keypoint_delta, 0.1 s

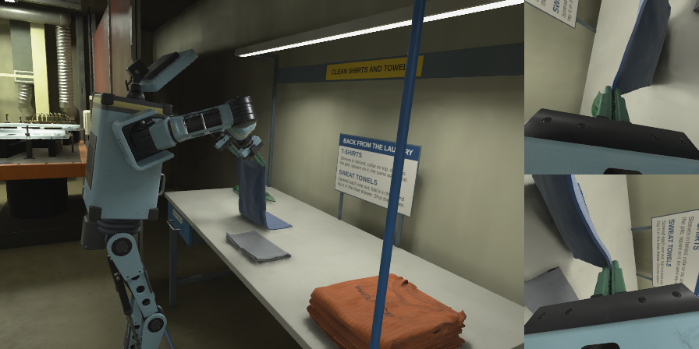R 16 279 1648, 58 74 34, 64 -67 37, 3. L -112 278 1863, 69 72 10, -64 67 -37, 3. Base. Camera 1404, 1 20 98, 100 -6 0

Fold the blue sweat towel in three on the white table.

R488513493501499501495505497 L489512492499500502494507499
